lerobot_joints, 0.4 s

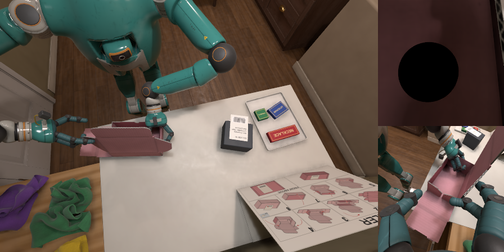R joints 71 83 -52 108 136 -61 4, 440 -162 166, -10 77 -62, 93 30 22, 76, tips 0 -46 145, 12 73 146, -12 22 130. L joints 97 48 -102 123 13 -81 25, 528 82 36, 82 -7 -57, 8 100 -1, 10, tips 0 15 129, 12 -14 130, -12 -11 128. Torso joints 432. Base. Camera 736 159 751, -35 8 -93, 24 97 0
{"right_j1.pos": 71.4, "right_j2.pos": 83.1, "right_j3.pos": -51.8, "right_j4.pos": 107.6, "right_j5.pos": 136.4, "right_j6.pos": -61.2, "right_j7.pos": 4.0, "right_grip.pos": 61, "right_thumb_x.pos": 0.0, "right_thumb_y.pos": -45.8, "right_thumb_z.pos": 145.4, "right_index_x.pos": 11.5, "right_index_y.pos": 73.1, "right_index_z.pos": 145.5, "right_middle_x.pos": -11.5, "right_middle_y.pos": 22.4, "right_middle_z.pos": 129.6, "left_j1.pos": 97.4, "left_j2.pos": 48.2, "left_j3.pos": -102.4, "left_j4.pos": 123.4, "left_j5.pos": 12.8, "left_j6.pos": -81.2, "left_j7.pos": 25.4, "left_grip.pos": 8, "left_thumb_x.pos": 0.0, "left_thumb_y.pos": 14.5, "left_thumb_z.pos": 128.6, "left_index_x.pos": 11.5, "left_index_y.pos": -14.1, "left_index_z.pos": 130.1, "left_middle_x.pos": -11.5, "left_middle_y.pos": -11.4, "left_middle_z.pos": 127.8, "t1.pos": 432.2, "forward.pos": 0.0, "left.pos": 0.0, "turn_left.pos": 0.0}

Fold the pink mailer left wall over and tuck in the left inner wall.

{"right_j1.pos": 79.2, "right_j2.pos": 76.5, "right_j3.pos": -54.0, "right_j4.pos": 108.4, "right_j5.pos": 123.6, "right_j6.pos": -65.2, "right_j7.pos": 2.8, "right_grip.pos": 47, "right_thumb_x.pos": 0.0, "right_thumb_y.pos": -32.9, "right_thumb_z.pos": 131.2, "right_index_x.pos": 11.5, "right_index_y.pos": 69.9, "right_index_z.pos": 146.6, "right_middle_x.pos": -11.5, "right_middle_y.pos": 13.2, "right_middle_z.pos": 130.4, "left_j1.pos": 97.4, "left_j2.pos": 47.6, "left_j3.pos": -102.3, "left_j4.pos": 123.1, "left_j5.pos": 12.9, "left_j6.pos": -81.7, "left_j7.pos": 25.4, "left_grip.pos": 0, "left_thumb_x.pos": 0.0, "left_thumb_y.pos": -3.4, "left_thumb_z.pos": 115.5, "left_index_x.pos": 11.5, "left_index_y.pos": -0.1, "left_index_z.pos": 122.7, "left_middle_x.pos": -11.5, "left_middle_y.pos": 2.7, "left_middle_z.pos": 119.1, "t1.pos": 431.8, "forward.pos": 0.0, "left.pos": 0.0, "turn_left.pos": 0.0}
